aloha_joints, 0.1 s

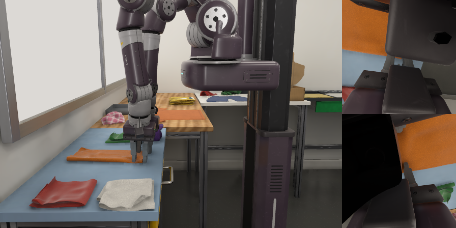R joints -41 25 79 68 -17 4 -27, 285 -1 814, 6 2 -100, 99 -10 5, 28. L joints -14 30 70 88 -37 -16 -44, 292 94 815, 4 -18 -98, -99 8 -6, 25. Torso joints 808. Base. Camera 183 993 1136, 0 -98 -19, -100 0 -1
[-0.244, 0.520, 1.219, 1.534, -0.652, -0.272, -0.771, 0.27, -0.712, 0.441, 1.383, 1.192, -0.297, 0.075, -0.463, 0.29, 0.808, 0.000, 0.000, 0.000]

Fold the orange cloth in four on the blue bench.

[-0.244, 0.528, 1.214, 1.517, -0.648, -0.267, -0.775, 0.24, -0.705, 0.462, 1.366, 1.190, -0.293, 0.074, -0.475, 0.26, 0.807, 0.000, 0.000, 0.000]
